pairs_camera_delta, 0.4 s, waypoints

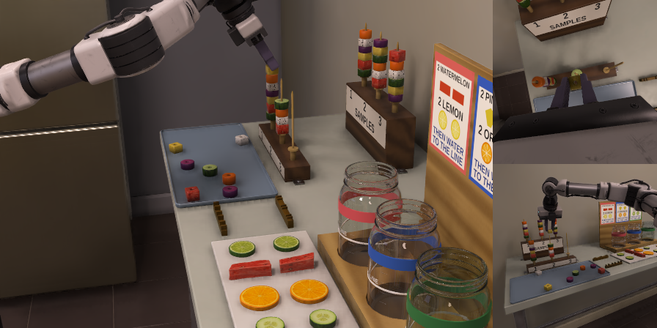R 55 -225 1598, 53 75 41, 18 37 -91, 22. Base. Camera 643, -4 -92 -39

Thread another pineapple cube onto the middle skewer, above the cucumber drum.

position x=+20 y=+8 z=+8 grip=-4 | base forward=+0 left=+0 turn_left=+0.0
